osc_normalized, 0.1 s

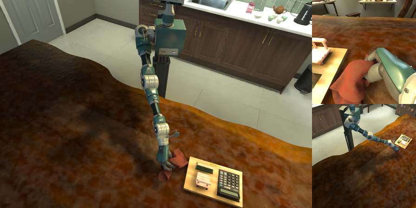R 802 11 786, 31 52 -79, 87 -49 2, 4, tips 0 34 123, 25 47 125, 7 58 128, -10 43 56, -22 42 51. Base. Camera 1328 -176 1840, -70 8 -71, 5 100 7

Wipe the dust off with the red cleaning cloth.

[0.000, 0.000, 0.000, 0.000, 0.000, 0.000, 1.00, 0.000, 0.000, 0.000, 0.000, 0.000, 0.000, 0.000, 0.000, 0.000, 0.000, 0.000, 0.000, 0.000, 0.000, 0.000, 0.094, -0.053, 0.001]
